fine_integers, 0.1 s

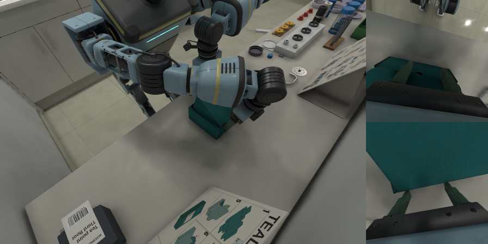R 616 -50 73, -29 0 -96, 1 100 -1, 85. L 422 10 98, 2 1 -100, 1 100 1, 69. Base. Camera 773 -435 595, -45 38 -81, 70 71 -5
61585,-4999,7338,-230,-28467,89,8466,42211,964,9787,120,31251,147,6939,0,0,0

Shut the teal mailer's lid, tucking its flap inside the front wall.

61455,-4967,7300,-187,-28413,96,8466,44537,909,9184,-21,30641,127,6949,12,-1,-1
